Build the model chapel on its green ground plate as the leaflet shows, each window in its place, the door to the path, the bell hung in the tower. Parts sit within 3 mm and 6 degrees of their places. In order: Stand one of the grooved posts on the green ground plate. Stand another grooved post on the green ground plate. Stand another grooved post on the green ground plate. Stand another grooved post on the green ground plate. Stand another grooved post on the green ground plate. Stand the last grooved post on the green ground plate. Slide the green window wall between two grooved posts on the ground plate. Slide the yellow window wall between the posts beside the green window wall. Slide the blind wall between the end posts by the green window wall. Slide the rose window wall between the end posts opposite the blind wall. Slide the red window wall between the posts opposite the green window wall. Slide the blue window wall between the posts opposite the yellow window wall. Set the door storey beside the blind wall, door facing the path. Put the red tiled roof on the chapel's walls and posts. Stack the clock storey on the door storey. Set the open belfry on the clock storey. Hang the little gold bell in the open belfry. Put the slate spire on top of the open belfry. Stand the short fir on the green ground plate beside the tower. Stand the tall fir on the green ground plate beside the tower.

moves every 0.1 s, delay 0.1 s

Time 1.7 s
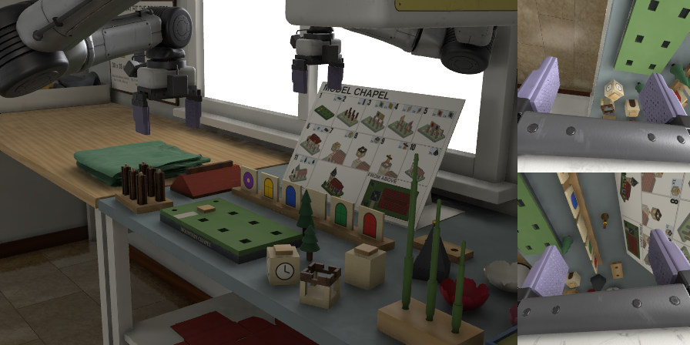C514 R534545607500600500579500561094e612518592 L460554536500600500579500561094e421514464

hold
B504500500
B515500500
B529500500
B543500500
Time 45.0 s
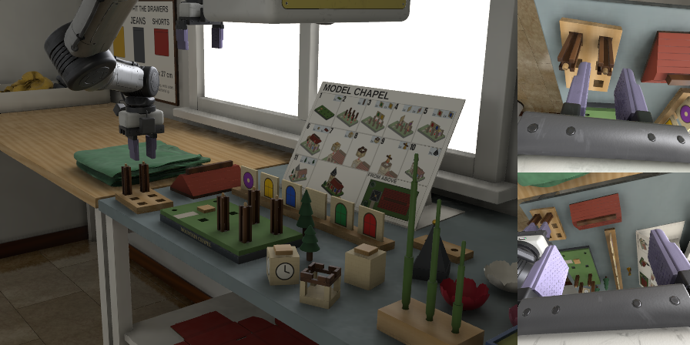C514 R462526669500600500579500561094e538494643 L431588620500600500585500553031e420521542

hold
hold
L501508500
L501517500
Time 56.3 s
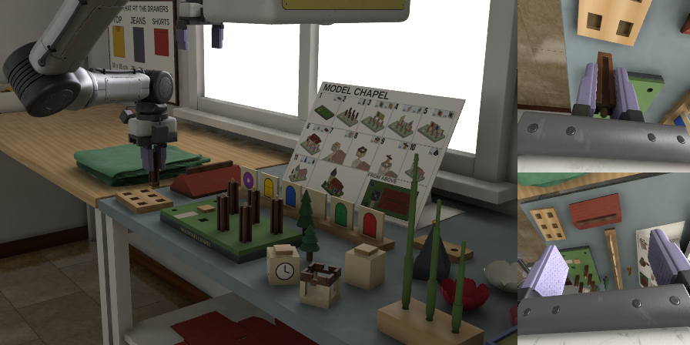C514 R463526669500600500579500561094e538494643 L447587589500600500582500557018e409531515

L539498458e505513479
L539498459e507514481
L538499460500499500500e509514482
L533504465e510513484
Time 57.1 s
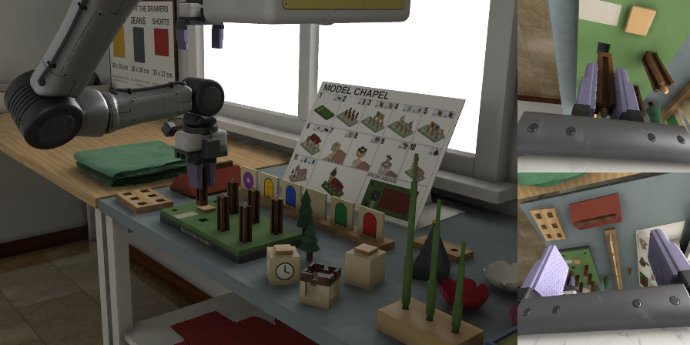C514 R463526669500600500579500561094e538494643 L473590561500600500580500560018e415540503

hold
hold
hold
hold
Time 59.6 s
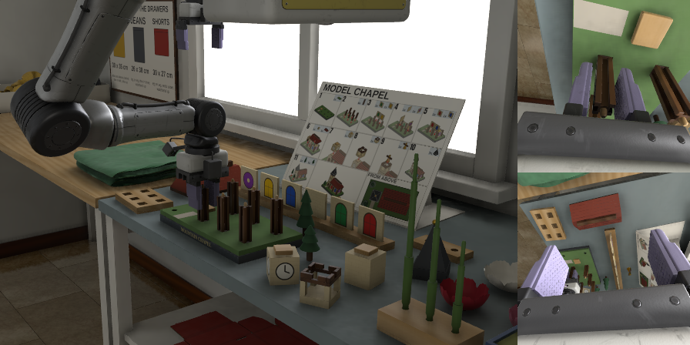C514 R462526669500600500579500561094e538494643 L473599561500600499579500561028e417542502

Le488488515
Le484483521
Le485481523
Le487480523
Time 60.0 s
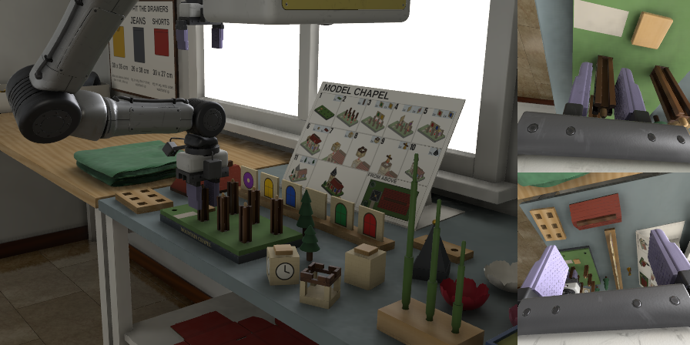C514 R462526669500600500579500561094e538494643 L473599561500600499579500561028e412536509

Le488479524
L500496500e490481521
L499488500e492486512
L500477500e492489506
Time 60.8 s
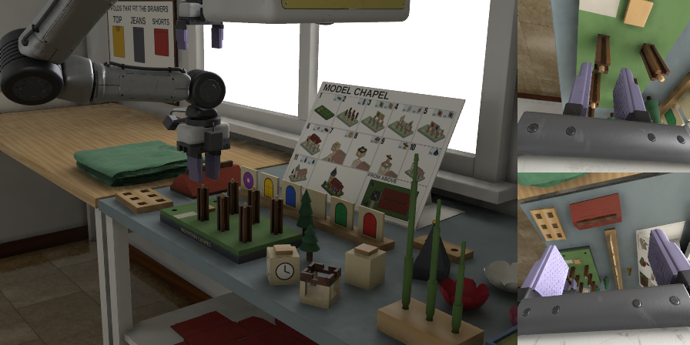C514 R462526669500600500579500561094e538494643 L476580561500600499579500561028e405524522

L543483506500500500500e528509528
L549493507
L551498507
L551499507
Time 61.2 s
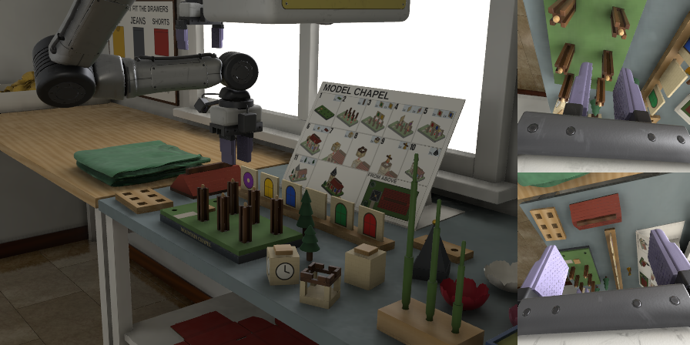C514 R462526669500600500579500561094e538494643 L495575564500600499579500561028e420529533

L550499507
L550498507e545508522
L550498508501500500500e546505521
L549499507e546505517
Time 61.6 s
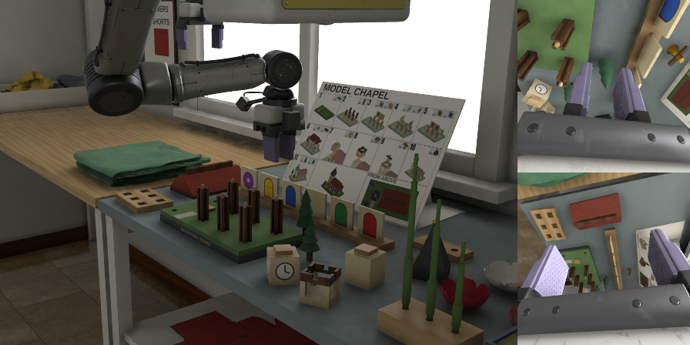C514 R462526669500600500579500561094e538494643 L517575567500600500579500561028e439533543

L547499506e544504513
L541498505e539502511
L531498505e530500507
L520499503e519500504
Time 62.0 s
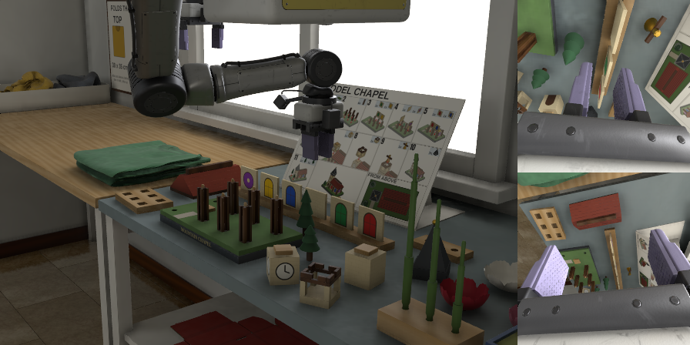C514 R463526669500600500579500561094e538494643 L533574569500600500579500561028e453534547

L509500501e508500502
Le501500500
hold
hold
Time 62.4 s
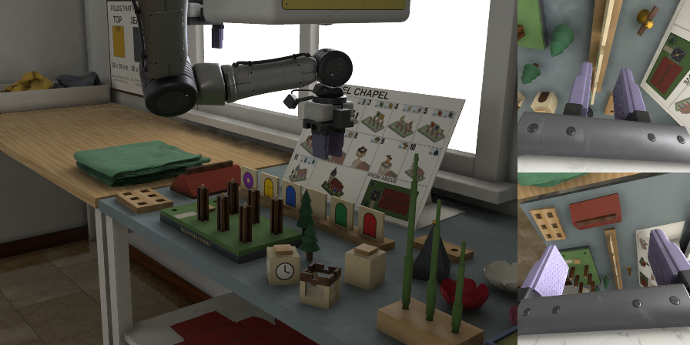C514 R462526669500600500579500561094e538494643 L537574570500600500579500561028e458534548

B497500500
B486500500
B473500500
B467500500
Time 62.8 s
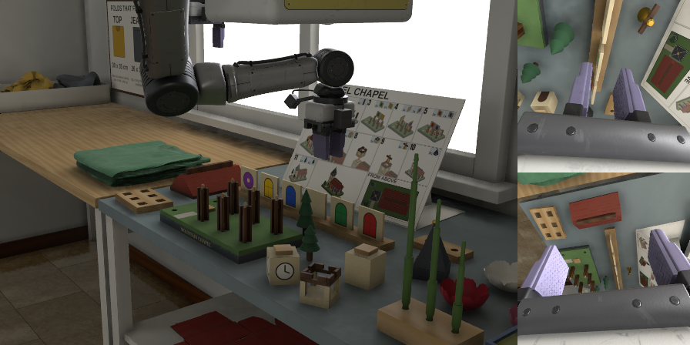C514 R464526667500600500579500561094e540494641 L538574568500600500579500561028e460534546

B472500500
B486500500
hold
hold
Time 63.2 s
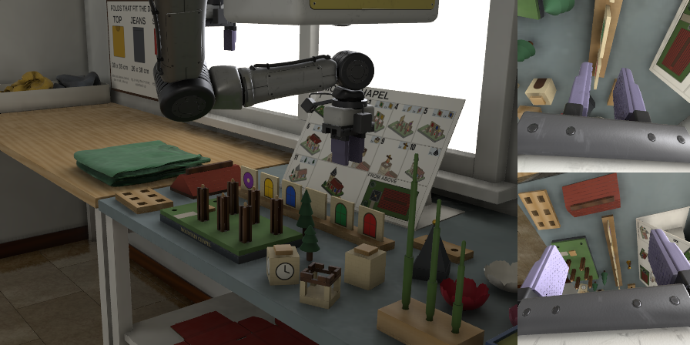C514 R471526659500600500579500561094e547494632 L545574559500600500579500561028e466534538

hold
hold
hold
hold
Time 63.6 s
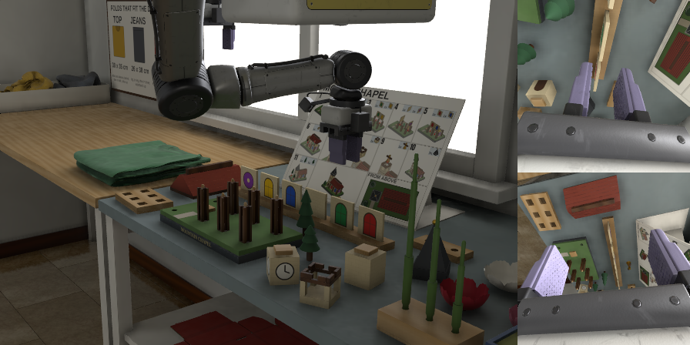C514 R470526659500600500579500561094e546494633 L545574560500600500579500561028e466534538

hold
R500505500e500505500 L500505500e500505500
R500514500e500513500 L500513500e500513500
R500521500e500520500 L500521499e500520500
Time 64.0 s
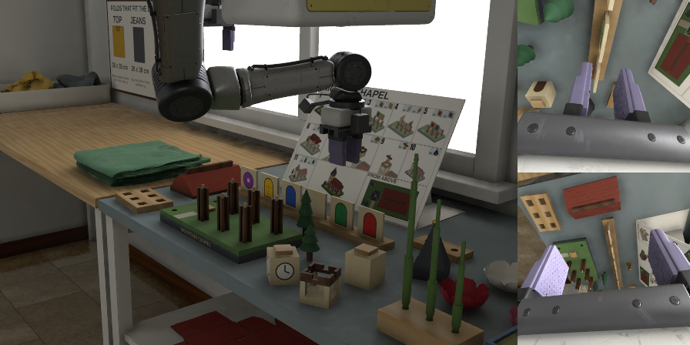C514 R470528659500600500579500561094e546495633 L545576560500600500579500561028e466534538

R500523500e500523500 L500524499e500522499
R500522500e500522500 L500522500e500522499
R500517500e500519501 L500517501e500519501
R500508500 Le500511501
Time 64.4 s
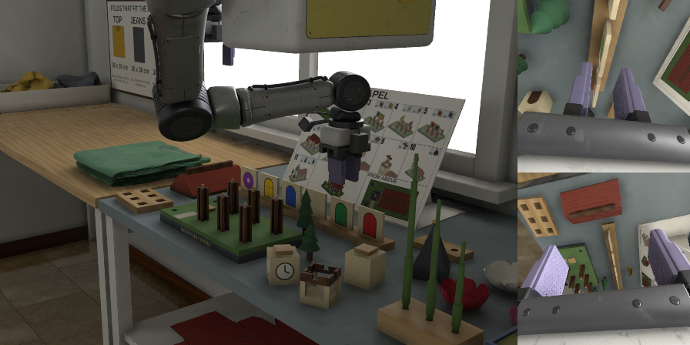C514 R470538659500600500579500561094e546506632 L545586560500600500579500561028e466545538

L500502500
L500500500
hold
hold
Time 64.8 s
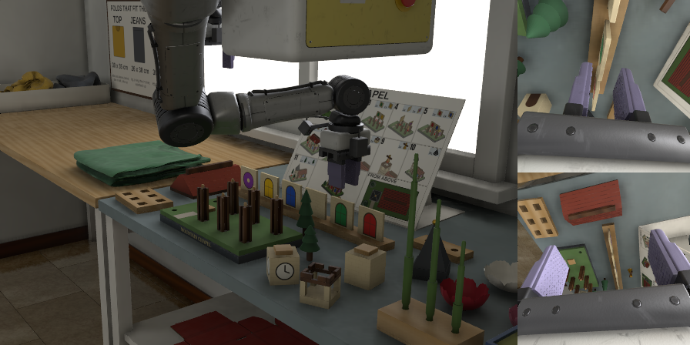C514 R470538659500600500579500561094e546507633 L545587560500600500579500561028e466546538

L500507500500500500492
L500513501
L500515500
L501512499
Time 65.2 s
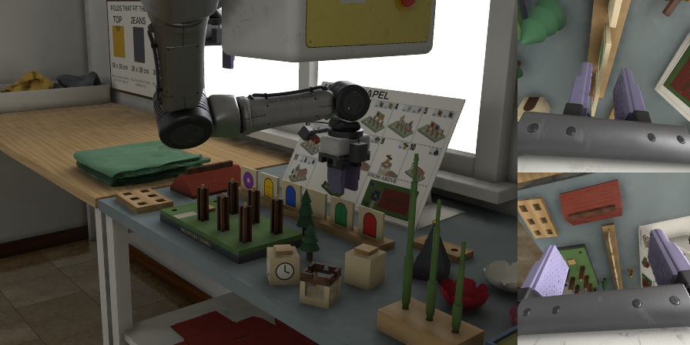C514 R470539659500600500579500561094e546507633 L545591560500600500579500561021e466547537

L500507500
hold
hold
hold
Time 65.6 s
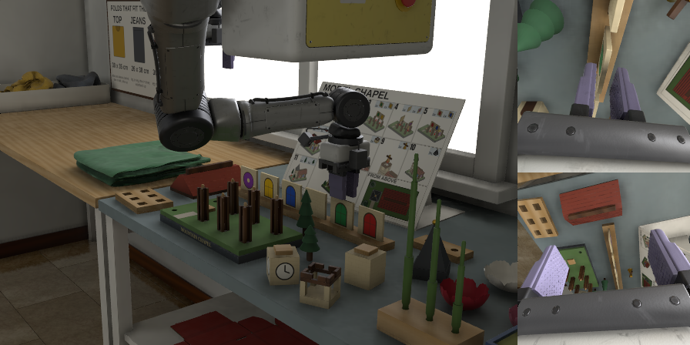C514 R470539659500600500579500561094e546507633 L545593560500600500579500561020e467548536

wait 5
L500500501
hold
hold
hold
L500506499
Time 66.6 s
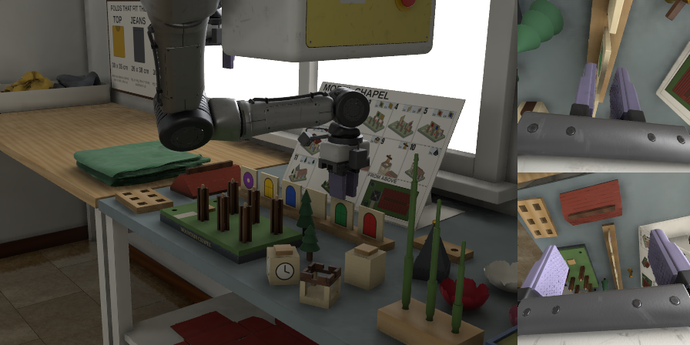C514 R470539659500600500579500561094e546507633 L545593560500600500579500561020e467548536

L500513498
L500519498
L500521499
L500517500e501502498
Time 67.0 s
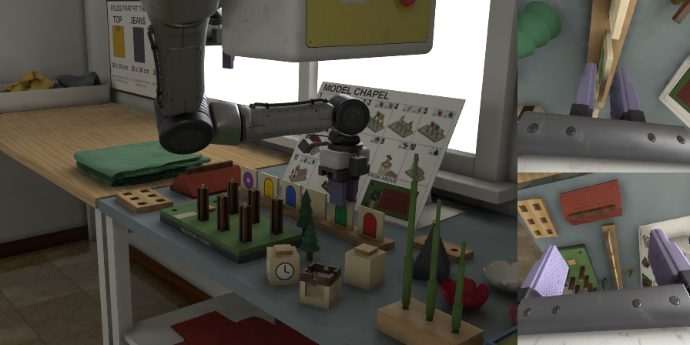C514 R470539659500600500579500561094e546507633 L545599560500600500579500561020e467550534

L500511500
L499506501
hold
hold
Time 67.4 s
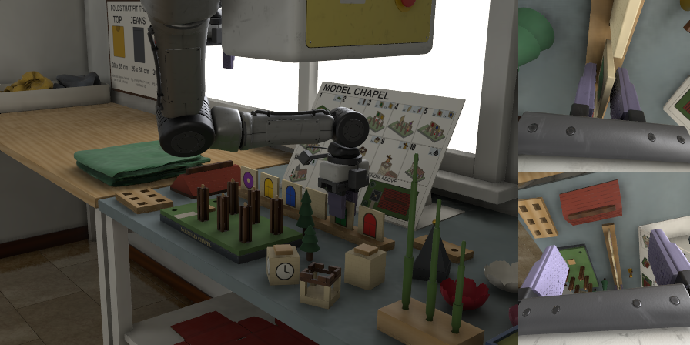C514 R470539659500600500579500561094e546507633 L545603560500600500579500561020e467550534

hold
L500500500500499500480
hold
L500500500500500500500
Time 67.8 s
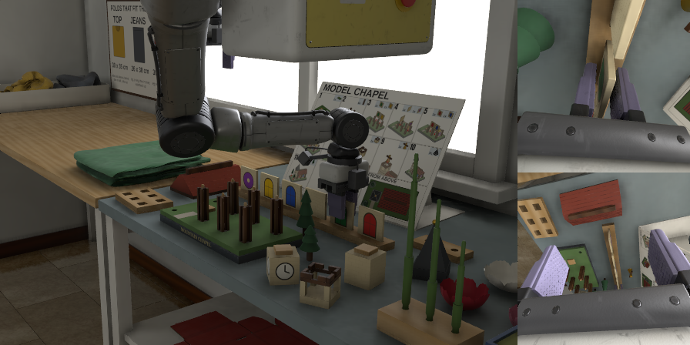C514 R470539659500600500579500561094e546507633 L545603560500600500579500561020e468550534

hold
hold
hold
hold
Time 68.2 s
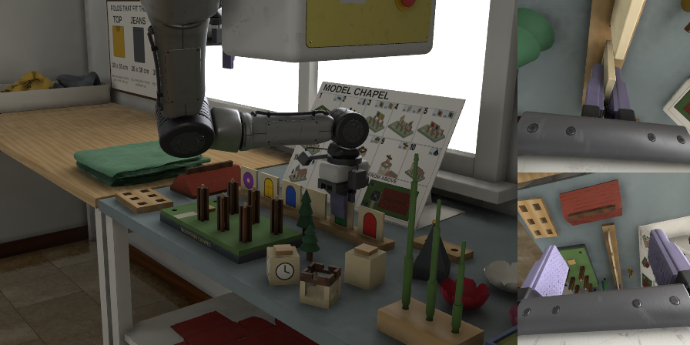C514 R470539659500600500579500561094e546507633 L545603560500600500579500561005e467550534

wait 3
L500491500
L500482500
L499470500
L498462500e495490511
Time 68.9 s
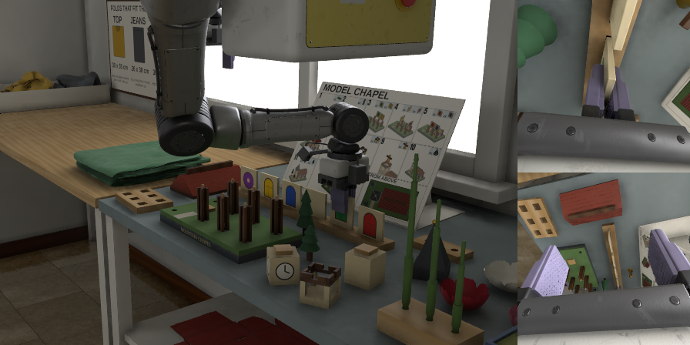C514 R470539659500600500579500561094e546507633 L545598560500600500579500561005e466549535

L492456501
L484455502
R500500500 L472460503
L463468504e464480509
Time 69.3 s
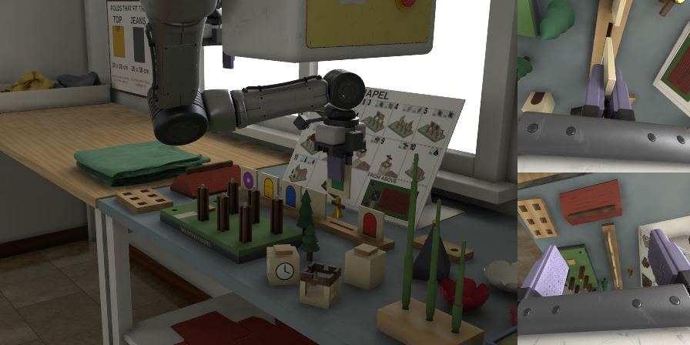C514 R470539659500600500579500561094e546507633 L540579560500600501579499561005e460544539

L455478505e454472511
L451487506e449467509
L449494505499501500500e449473499
L449497504e453481488
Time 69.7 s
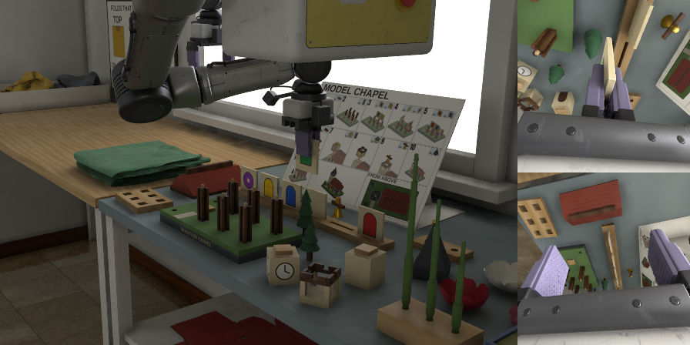C514 R470539659500600500579500561094e546507633 L520571562500600501579500561005e439532541

L449498504
L451499505
L459504505
L471510503
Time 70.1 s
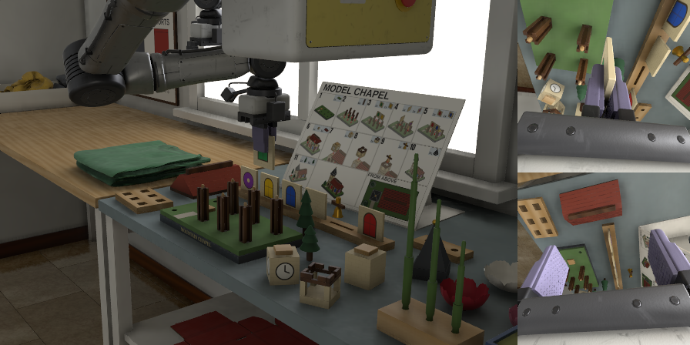C514 R470539659500600500579500561094e546507633 L499570564500600500580500560005e422527533

L485513502
L494512500
L499507500
hold
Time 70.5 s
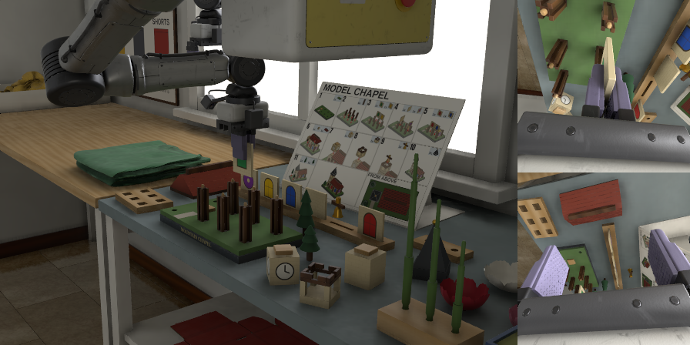C514 R470539659500600500579500561094e546507633 L493575564500600500580500560005e419528529

hold
L501504499
L501508499
L500510499
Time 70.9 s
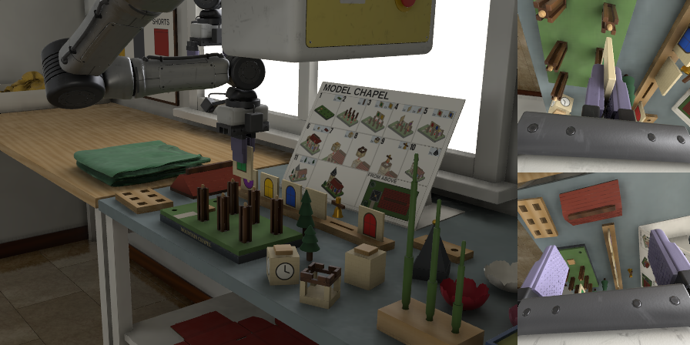C514 R470539659500600500579500561094e546507633 L493577564500600500580500560005e420529529

L500509500
L500508500
L500507500
L500507500
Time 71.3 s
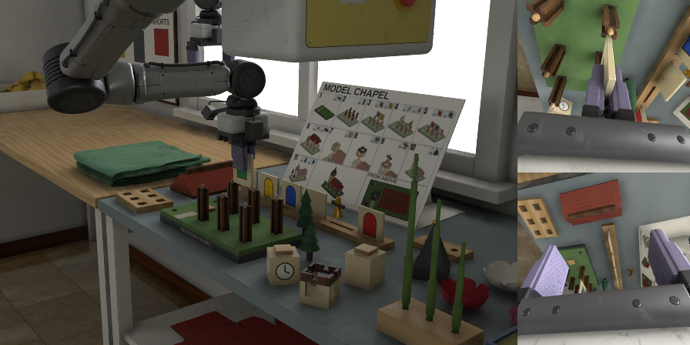C514 R470539659500600500579500561094e546507633 L493580564500600500580500560005e420530528

L500506500
L500504500
hold
hold
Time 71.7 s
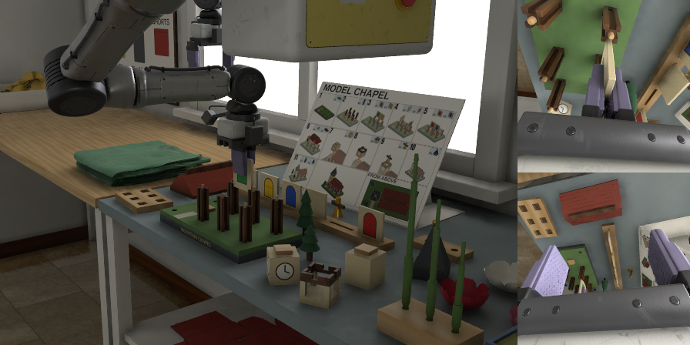C514 R470539659500600500579500561094e546507633 L493582564500600500580500560005e421531528

hold
L500507500
L500515500e502503499
L500521500
L500523500
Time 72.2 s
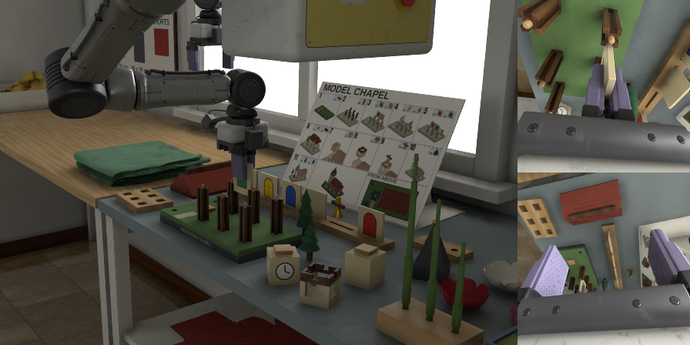C514 R470539659500600500579500561094e546507633 L493586564500600500580500560005e421533527

L500524500
L500522500
L500516500
L500510499
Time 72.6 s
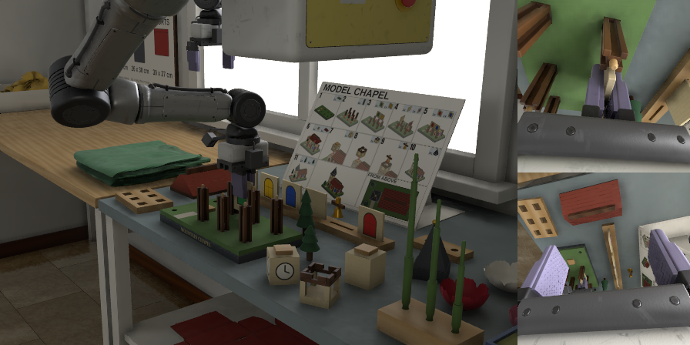C514 R470539659500600500579500561094e546507633 L493596564500600500580500560005e423536525

hold
L500501500
hold
hold
L500500500
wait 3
L500500500500500500512
hold
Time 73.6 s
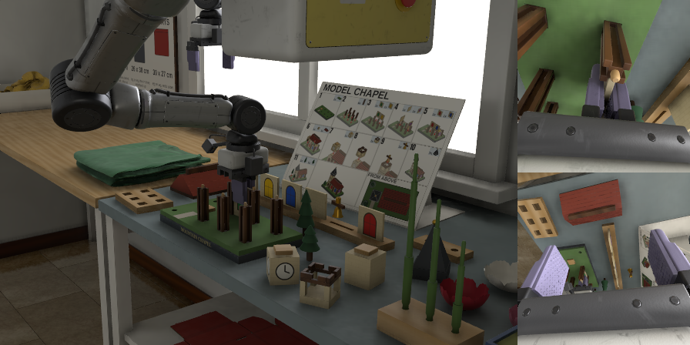C514 R470539659500600500579500561094e546507633 L493598564500600500580500560005e423537525

hold
hold
hold
hold
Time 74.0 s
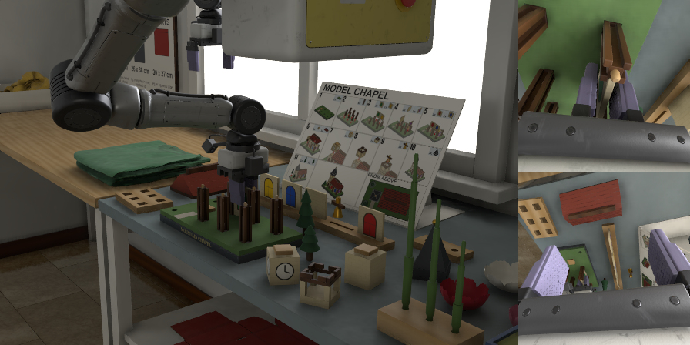C514 R470539659500600500579500561094e546507633 L493598564500600500580500560017e423537524

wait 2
L500489500500500500503
L500477501
L501464505
L503459512
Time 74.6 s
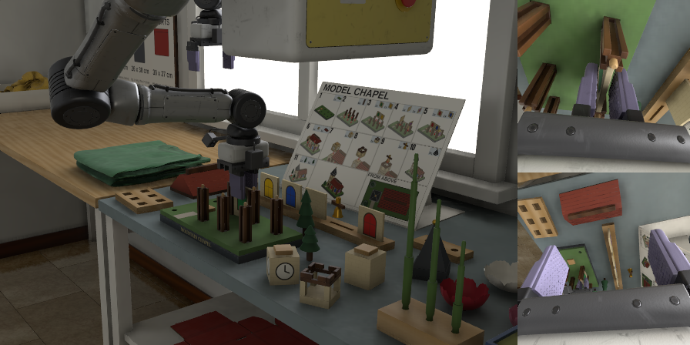C514 R470539659500600500579500561094e546507633 L494591564500600500580500560017e422534526

L510470528e510484525
L516489544e523488531
L519502552
L518508553
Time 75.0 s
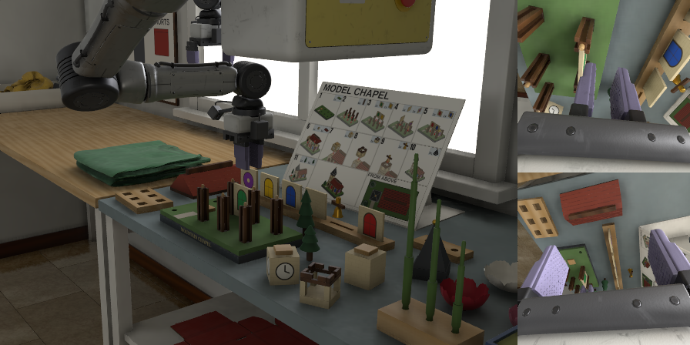C514 R470539659500600500579500561094e546507633 L498581578500600500580500560020e430529538

L517511553500499500500
L517511551
L516514543
L512518533
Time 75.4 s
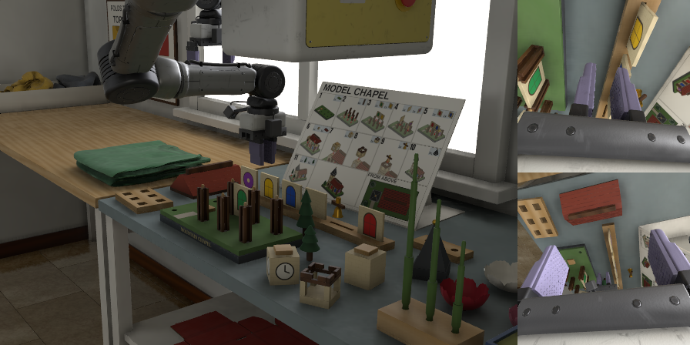C514 R470539659500600500579500561094e546507633 L505585598500600499579501561020e443528546

L506518519
L501516507
L499510501
hold
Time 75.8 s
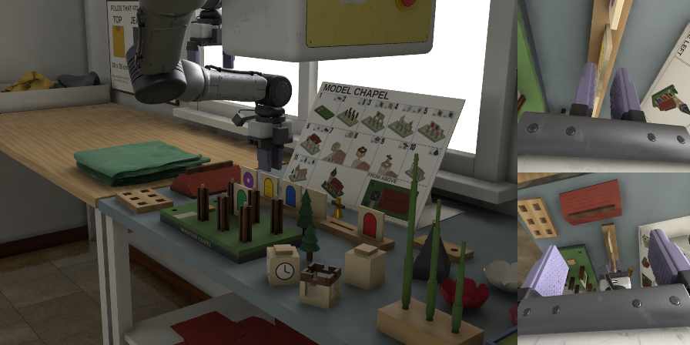C514 R470539659500600500579500561094e546507633 L508592607500600499579500561020e453530549

hold
L501507500e501500501
L501514499
L501519499
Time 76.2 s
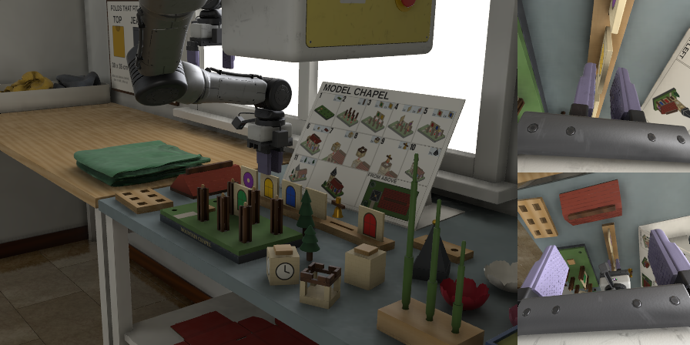C514 R470539659500600500579500561094e546507633 L508595607500600500579500561020e454530549

L501520500
L500517500
L499512500
L499506500
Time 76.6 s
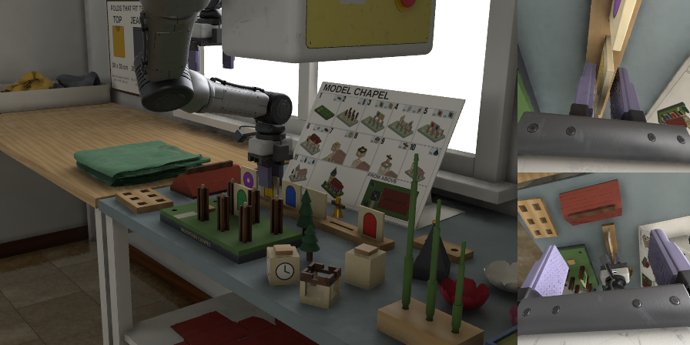C514 R470539659500600500579500561094e546507633 L508602607500600500579500561020e457533548

hold
hold
L500500500500500500480
L500500500
hold
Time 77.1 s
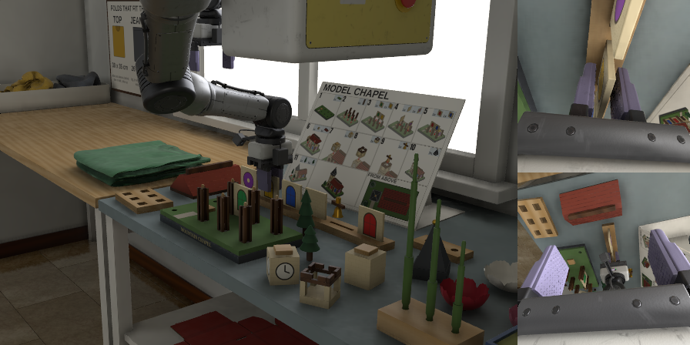C514 R470539659500600500579500561094e546507633 L508603607500600500579500561020e457533548

hold
hold
hold
hold
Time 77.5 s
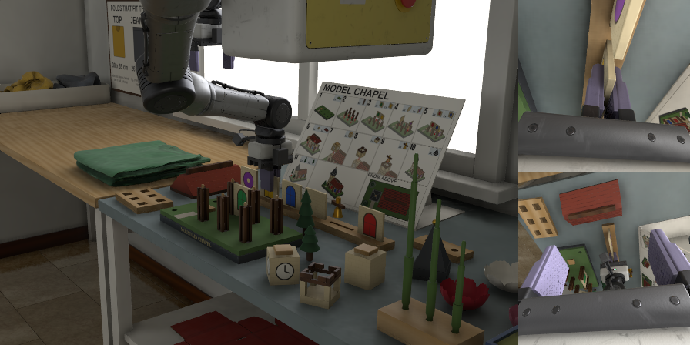C514 R470539659500600500579500561094e546507633 L508603607500600500579500561005e457533548

hold
L500491500
L500480500
L499467499
L499458497e482483506
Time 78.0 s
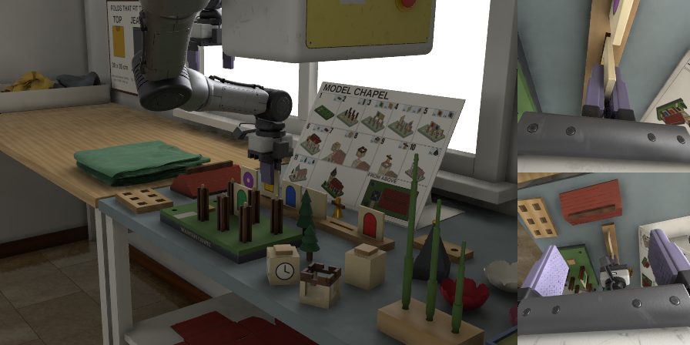C514 R470539659500600500579500561094e546507633 L508595607500600500579500561005e454531549

L500453489e478481504
L499454479e475485500
L498461467e472491494
L497471457
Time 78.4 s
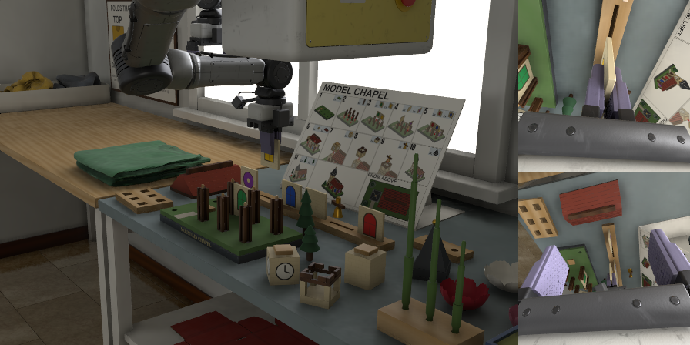C514 R470539659500600500579500561094e546507633 L508576599500600500579500561005e443524549

L497482450
L497490447
L497496445
L497498444
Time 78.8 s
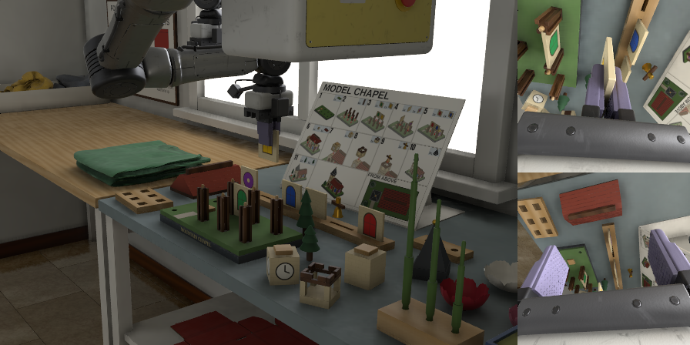C514 R470539659500600500579500561094e546507633 L506570577500600500579500561005e433527541

L496499445e483509481
L497500446e486508482
L497505455
L498510465
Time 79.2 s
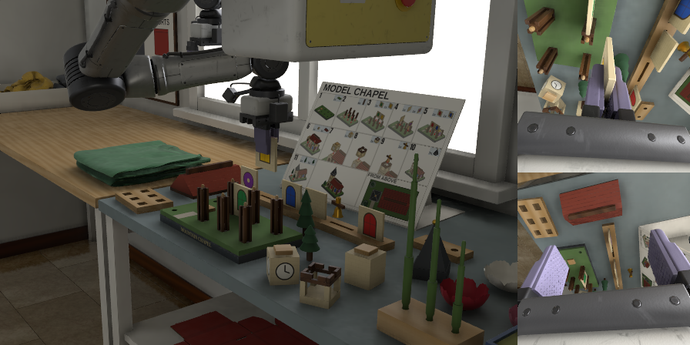C514 R470539659500600500579500561094e546507633 L505570555500600500579500561005e426531533

L499513479
L500513492
L500509499
L500503500
